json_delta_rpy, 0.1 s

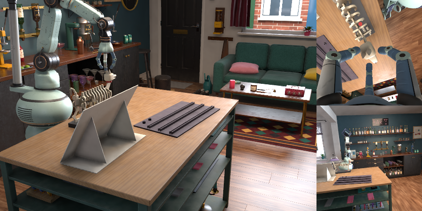R 71 -387 278, -1 3 -100, 86 51 0, 49, tips 0 -33 146, 28 16 146, -28 16 146. Base. Camera -1505 -1522 683, 85 42 -32, 45 -89 0

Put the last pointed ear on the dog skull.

{"arm": {"position": {"x": -9.1, "y": 3.4, "z": 13.2}, "grip": 0.37}}
